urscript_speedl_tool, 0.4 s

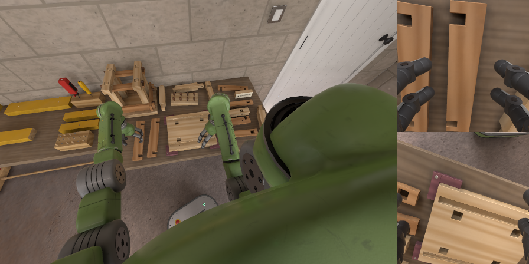R 77 662 359, 0 100 0, -86 0 -51, 126, tips 18 -74 147, 18 74 147, -18 74 147, -18 -74 147. L -370 730 378, 0 100 -1, -98 0 -18, 67, tips 18 41 147, 18 -42 147, -18 -42 147, -18 42 147. Base. Head -31 59. Camera 833, 0 86 51, 100 0 0

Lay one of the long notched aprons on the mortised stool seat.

speedl(in_tool([0.000, 0.000, 0.000, 0.00, 0.00, 0.00]), a=5) # right
rq_move(0) # right
set_thumb([0.000, 0.000, 0.000]) # right
set_index([0.000, 0.000, 0.000]) # right
set_middle([0.000, 0.000, 0.000]) # right
set_ring([0.000, 0.000, 0.000]) # right
speedl(in_tool([0.000, -0.002, 0.072, 0.00, 0.00, 0.00]), a=5) # left
rq_move(119) # left
set_thumb([0.000, 0.000, 0.000]) # left
set_index([0.000, 0.000, 0.000]) # left
set_middle([0.000, 0.000, 0.000]) # left
set_ring([0.000, 0.000, 0.000]) # left
set_base([0.000, 0.000, 0.000])
set_head([0.00, 0.00])
